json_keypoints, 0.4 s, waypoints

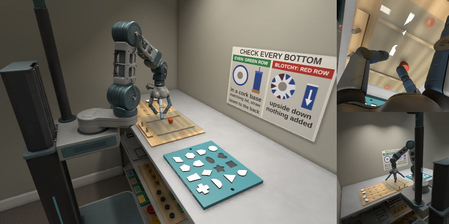R 440 63 99, -1 -1 -100, 94 -33 0, 32, tips 0 -26 158, 124 0 138, 0 25 158, -124 0 138. Base. Camera 25 -924 558, 39 83 -40, 90 -43 -1
{"arm": {"points": [440.3, 64.2, 219.1, 415.1, 71.4, 99.1, 464.1, 54.3, 99.0], "thumb": [0.0, -25.5, 157.8], "index": [124.1, 0.0, 138.1], "middle": [0.0, 25.4, 157.6], "ring": [-124.0, 0.0, 137.9]}, "base": [0.0, 0.0, 0.000]}

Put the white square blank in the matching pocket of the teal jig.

{"arm": {"points": [463.5, 203.4, 217.2, 438.5, 208.8, 97.1, 489.3, 197.2, 97.3], "thumb": [0.0, -25.4, 157.8], "index": [123.8, 0.0, 138.2], "middle": [0.0, 25.3, 157.6], "ring": [-123.9, 0.0, 138.0]}}
